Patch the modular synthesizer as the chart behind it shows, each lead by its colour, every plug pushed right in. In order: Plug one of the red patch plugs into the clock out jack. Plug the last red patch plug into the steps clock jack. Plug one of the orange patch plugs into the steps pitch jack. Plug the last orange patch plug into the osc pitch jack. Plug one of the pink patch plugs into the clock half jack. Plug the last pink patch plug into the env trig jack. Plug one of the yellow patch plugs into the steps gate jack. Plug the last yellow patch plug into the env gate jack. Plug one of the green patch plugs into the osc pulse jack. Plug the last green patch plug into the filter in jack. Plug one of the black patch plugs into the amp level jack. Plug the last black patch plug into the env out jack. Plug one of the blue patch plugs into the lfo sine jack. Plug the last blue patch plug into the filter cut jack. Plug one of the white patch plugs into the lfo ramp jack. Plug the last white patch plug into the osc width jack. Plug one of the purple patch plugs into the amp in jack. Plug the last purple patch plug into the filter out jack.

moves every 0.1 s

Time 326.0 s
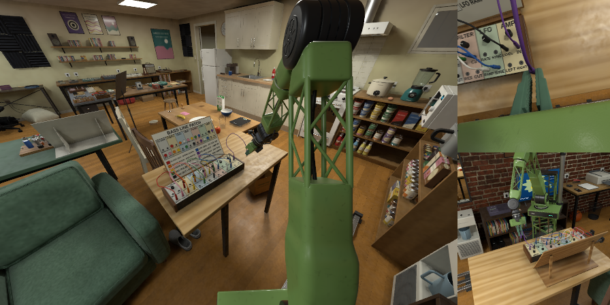C535 R524644449466585541573497568009e544497355 E498535

R471499471502502506500
R465501463
R462502460
R461503459
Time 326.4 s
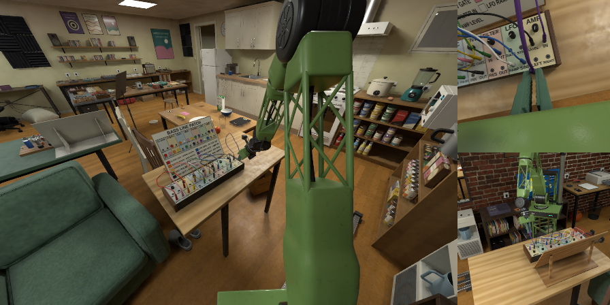C535 R509644434462582543575500566009e537492348 E498535

R464506462
R469511470
R474517479
R480522493
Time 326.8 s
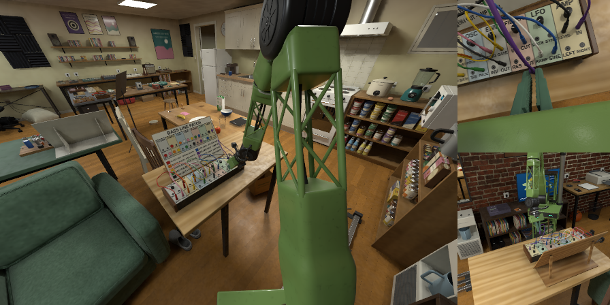C535 R495648421462582543575500566009e527491346 E498535

R484522505
R484516514
R485508516
R489502512
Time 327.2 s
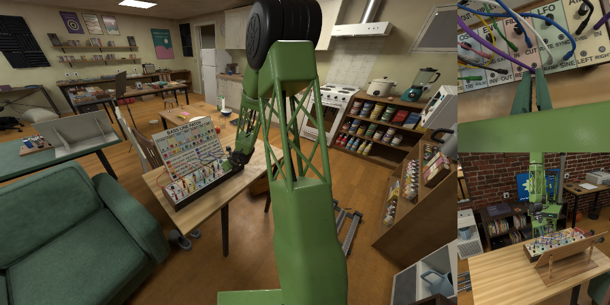C535 R488655425462582543575500566009e522497354 E498535

R492501509
hold
hold
hold
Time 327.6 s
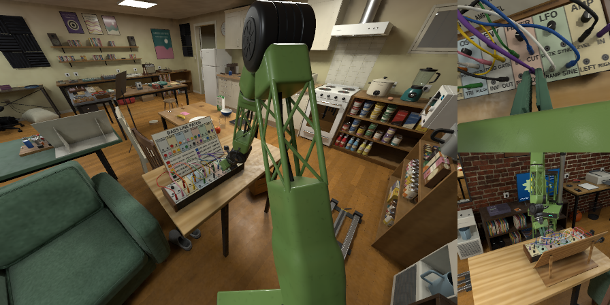C535 R486655428462582543575500566009e521498355 E498535

hold
hold
hold
R500500501
R501500501
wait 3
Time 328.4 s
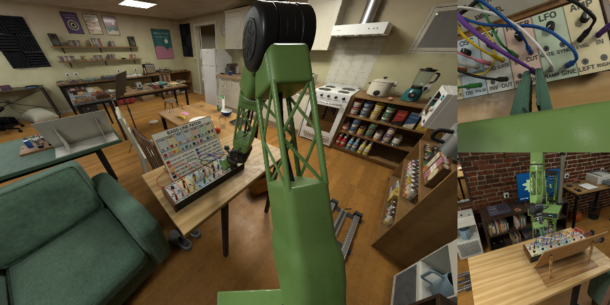C535 R487655428462582543575500566009e521498355 E498535

hold
R500501500
R499503500
R499505500
R500505500
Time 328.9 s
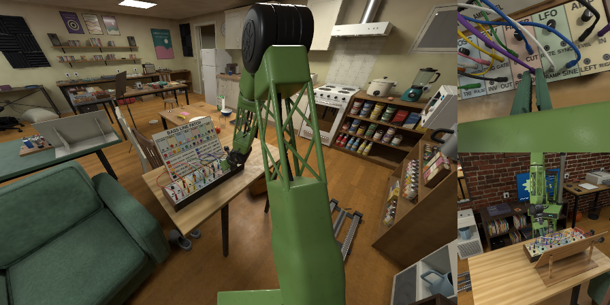C535 R486657428462582543575500566009e520499356 E498535

R501505500
R500506500
R500507501
R500507500
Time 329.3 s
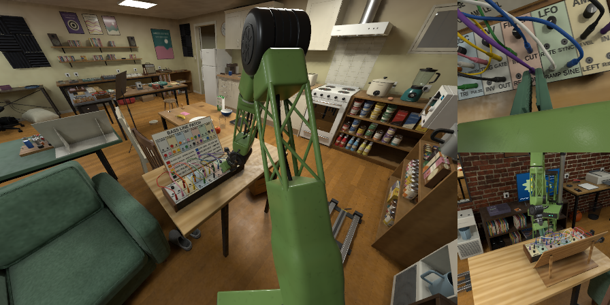C535 R486659428462582543575500567009e520500358 E498535

R500507500
R500508500
R500509500
hold
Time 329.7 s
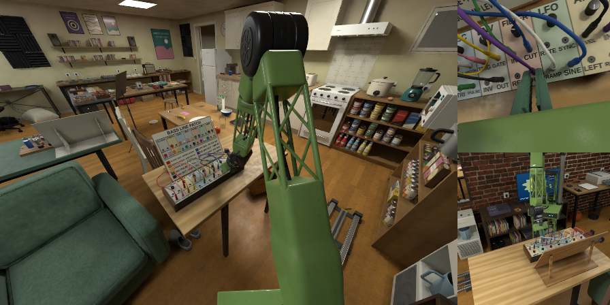C535 R486660428461581543575500566009e520501359 E498535

R500503500
R500502500
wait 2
R500500500500500500500
hold
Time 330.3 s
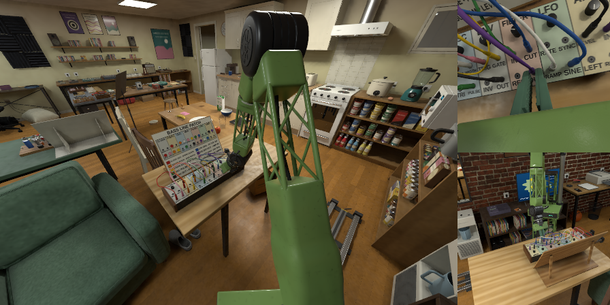C535 R486660428462582543575500566009e520501359 E498535

hold
hold
R500500500500500500510
R500500500500500500509
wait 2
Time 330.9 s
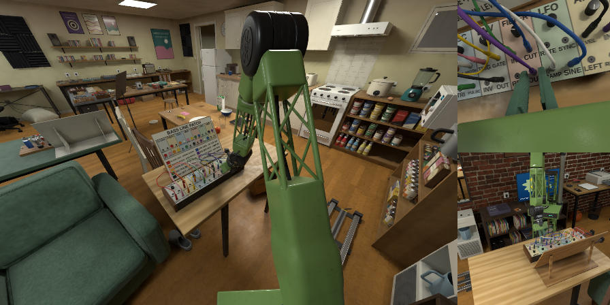C535 R486660428462582543575500566018e520501359 E498535

R501499499
R503496498
R507488494499501499522
R512476487
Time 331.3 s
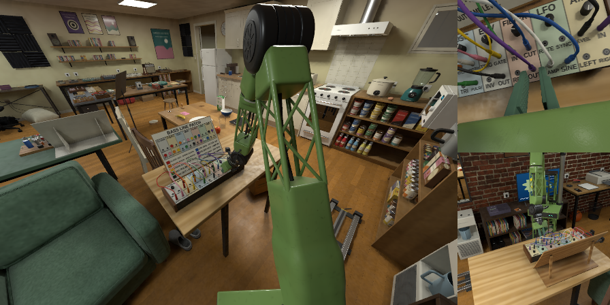C535 R488658426462582543575500566020e521499356 E498535

R515468483499500499500
R515468485498500498500
R513471487497500497500
R511473488497500497500
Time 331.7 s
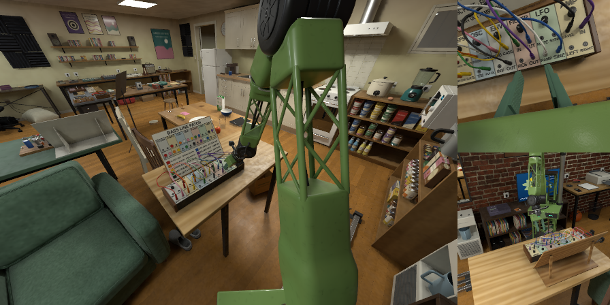C535 R495643419465584540575500566040e527489341 E498535

R509477490497500498500
R507481493497500498500
R506483494497500497500
R505483494497500497500
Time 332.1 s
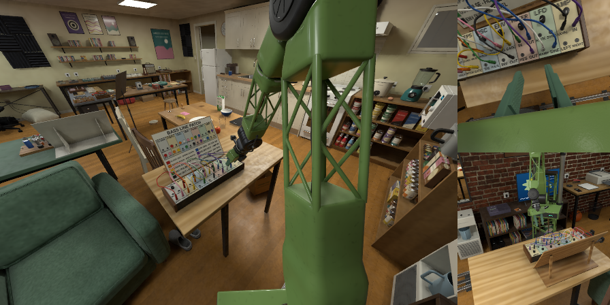C535 R498634416468587537575500566040e529483330 E498535

R505484494497500497500
R506484494497500497500
R505483493497500497500
R506481493496500497500
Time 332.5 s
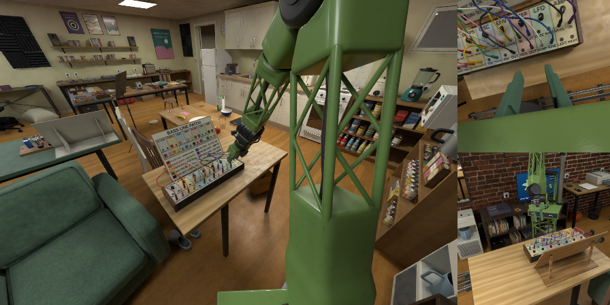C535 R500626413472590533575500566040e531480322 E498535

R507479492496500497500
R508477492496500496500
R508478493496500496500
R507481494496500497500
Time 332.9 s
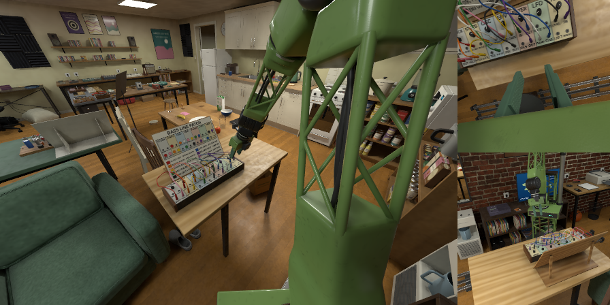C535 R503617410477593527575500566040e533476313 E498535

R505487496497500498500
R502494497
hold
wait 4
R499500500
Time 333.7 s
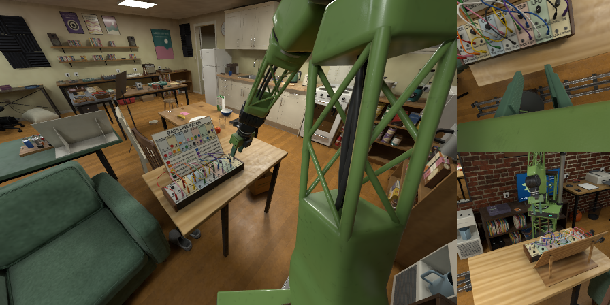C535 R504614409478594526575500566040e533475310 E498535

hold
hold
hold
hold
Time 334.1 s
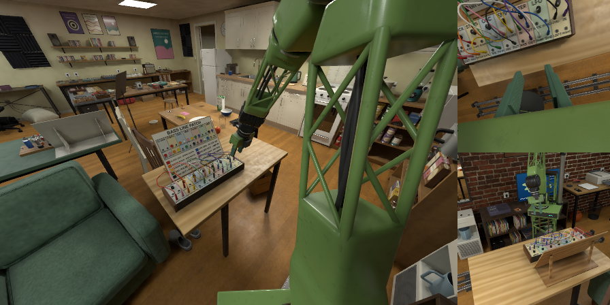C535 R504614409478594526575500566040e533475310 E498535

hold
hold
hold
hold
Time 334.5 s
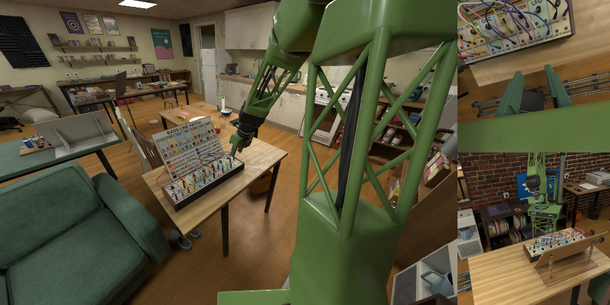C535 R504614409478594526575500566040e533475310 E498535

done
